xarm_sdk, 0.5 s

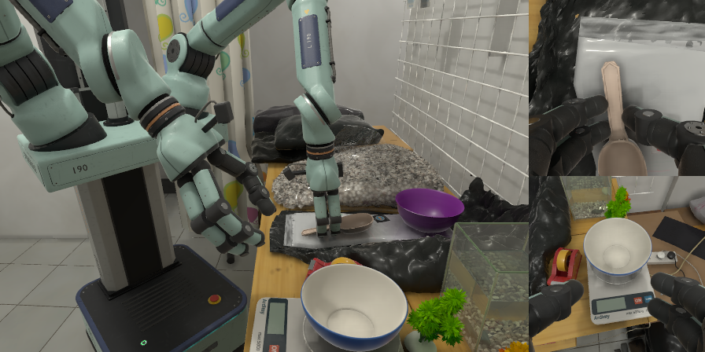R 703 -73 216, 54 34 -77, 53 -85 0, 70, tips 0 -47 177, 15 45 178, -15 45 178. L 601 219 35, 6 6 -100, -76 65 0, 11, tips 0 17 176, 15 -18 178, -15 -16 178. Camera 1035 -335 465, -70 60 -39, 66 75 -5
right.set_servo_cartesian([703.1, -73.1, 216.0, -179.7, -39.9, 31.6])
right.set_gripper_position(391)
right.move_thumb(0.0, -47.2, 176.5)
right.move_index(15.2, 45.3, 178.0)
right.move_middle(-15.2, 45.3, 178.0)
left.set_servo_cartesian([600.9, 219.2, 35.5, -179.8, 4.8, -130.8])
left.set_gripper_position(64)
left.move_thumb(0.0, 16.6, 176.0)
left.move_index(15.2, -18.2, 177.6)
left.move_middle(-15.2, -16.5, 178.1)

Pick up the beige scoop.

right.set_servo_cartesian([703.1, -73.1, 216.1, -179.8, -39.9, 31.6])
right.set_gripper_position(393)
right.move_thumb(0.0, -47.0, 176.5)
right.move_index(15.2, 45.6, 178.0)
right.move_middle(-15.2, 45.6, 178.0)
left.set_servo_cartesian([600.7, 219.6, 44.0, -180.0, 4.9, -130.9])
left.set_gripper_position(0)
left.move_thumb(0.0, -11.4, 161.0)
left.move_index(15.2, 4.5, 167.8)
left.move_middle(-15.2, 7.6, 167.0)
